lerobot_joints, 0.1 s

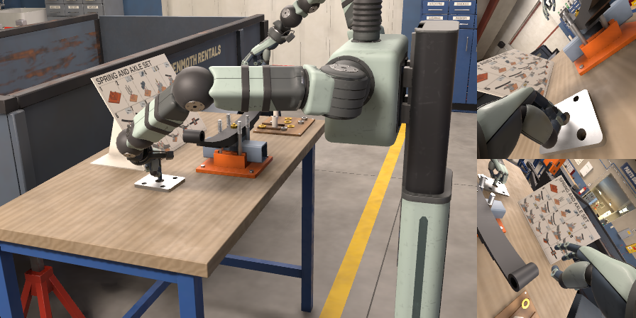R joints 167 14 -40 118 -30 -18 -41, 439 -377 1018, 1 0 -100, 97 26 0, 35, tips 16 52 96, 37 97 97, 4 100 104, -8 35 50. L joints 99 27 39 70 -10 -38 -80, 578 94 822, -5 -27 -96, -33 91 -24, 0, tips 18 -37 67, 15 -38 104, 5 -37 62, -8 -34 56. Torso joints 678. Base. Camera -142 1374 1388, 34 -88 -34, -94 -35 -3
{"right_j1.pos": 167.3, "right_j2.pos": 13.9, "right_j3.pos": -39.9, "right_j4.pos": 118.3, "right_j5.pos": -29.9, "right_j6.pos": -17.9, "right_j7.pos": -41.4, "right_grip.pos": 43, "right_thumb_x.pos": 16.3, "right_thumb_y.pos": 51.6, "right_thumb_z.pos": 95.8, "right_index_x.pos": 36.9, "right_index_y.pos": 97.3, "right_index_z.pos": 97.3, "right_middle_x.pos": 3.7, "right_middle_y.pos": 100.4, "right_middle_z.pos": 103.7, "right_ring_x.pos": -8.1, "right_ring_y.pos": 34.8, "right_ring_z.pos": 50.4, "left_j1.pos": 99.1, "left_j2.pos": 27.5, "left_j3.pos": 39.3, "left_j4.pos": 69.9, "left_j5.pos": -10.2, "left_j6.pos": -37.5, "left_j7.pos": -80.4, "left_grip.pos": 0, "left_thumb_x.pos": 17.8, "left_thumb_y.pos": -36.9, "left_thumb_z.pos": 67.5, "left_index_x.pos": 14.8, "left_index_y.pos": -38.3, "left_index_z.pos": 103.9, "left_middle_x.pos": 5.1, "left_middle_y.pos": -36.9, "left_middle_z.pos": 62.4, "left_ring_x.pos": -8.0, "left_ring_y.pos": -33.5, "left_ring_z.pos": 55.6, "t1.pos": 678.5, "forward.pos": 0.0, "left.pos": 0.0, "turn_left.pos": 0.0}

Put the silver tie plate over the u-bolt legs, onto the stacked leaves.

{"right_j1.pos": 167.3, "right_j2.pos": 13.9, "right_j3.pos": -39.9, "right_j4.pos": 118.3, "right_j5.pos": -29.9, "right_j6.pos": -17.9, "right_j7.pos": -41.4, "right_grip.pos": 42, "right_thumb_x.pos": 15.9, "right_thumb_y.pos": 51.0, "right_thumb_z.pos": 95.0, "right_index_x.pos": 36.9, "right_index_y.pos": 97.3, "right_index_z.pos": 97.3, "right_middle_x.pos": 3.8, "right_middle_y.pos": 100.1, "right_middle_z.pos": 103.7, "right_ring_x.pos": -8.1, "right_ring_y.pos": 34.7, "right_ring_z.pos": 49.7, "left_j1.pos": 98.0, "left_j2.pos": 27.4, "left_j3.pos": 39.2, "left_j4.pos": 69.3, "left_j5.pos": -10.7, "left_j6.pos": -37.3, "left_j7.pos": -80.9, "left_grip.pos": 0, "left_thumb_x.pos": 17.7, "left_thumb_y.pos": -36.9, "left_thumb_z.pos": 67.4, "left_index_x.pos": 14.1, "left_index_y.pos": -41.2, "left_index_z.pos": 104.9, "left_middle_x.pos": 5.0, "left_middle_y.pos": -36.9, "left_middle_z.pos": 62.3, "left_ring_x.pos": -8.1, "left_ring_y.pos": -33.3, "left_ring_z.pos": 56.0, "t1.pos": 678.5, "forward.pos": 0.0, "left.pos": -0.1, "turn_left.pos": 0.0}
